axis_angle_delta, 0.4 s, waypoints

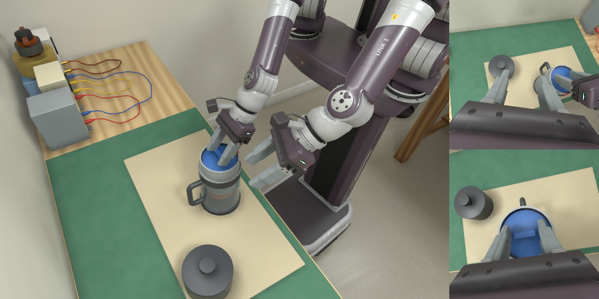R 549 2 1039, 51 -7 -86, -15 -99 -1, 50. L 573 165 1154, 58 -36 -73, -53 -85 0, 53. Camera 871 448 1678, -40 -53 -75, -79 61 0

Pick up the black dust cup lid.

right position: 0.0 0.0 1.0; rotation: -0.38 0.90 -0.23 0.4; gripper: 5.0
left position: 6.2 1.5 -4.0; rotation: -0.07 -0.28 0.96 5.8; gripper: 6.8
